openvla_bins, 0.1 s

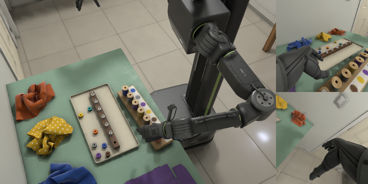R -248 -429 1360, 0 61 79, -96 23 -17, 81, tips 13 -10 103, 18 89 104, 3 90 105, -11 90 102, -24 88 86. L 29 144 1079, -15 6 99, 96 -23 16, 22, tips 12 -15 104, 13 -63 105, 6 -37 61, -8 -34 53, -18 -33 48. Base. Camera 1065, 0 -61 -79

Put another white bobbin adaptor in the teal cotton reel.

128 128 128 128 128 128 255 128 128 128 128 128 128 128 128 128 128 128 128 128 128 128 112 128 133 115 131 126 71 128 128 128 128 128 128 128 128 128 128 128 128 128 128 129 128 128 128
